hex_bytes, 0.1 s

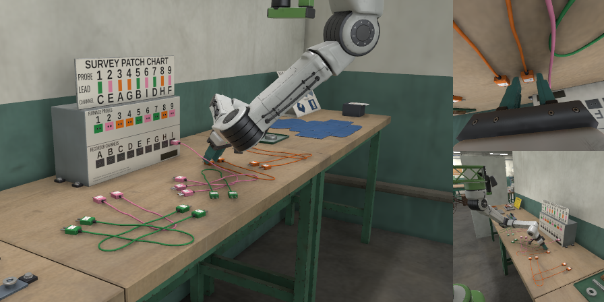R -48 423 1590, -43 82 38, -67 0 -75, 34. Base. Camera 449, 1 24 97, 100 -2 0

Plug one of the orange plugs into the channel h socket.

800800800800800800A41800800800
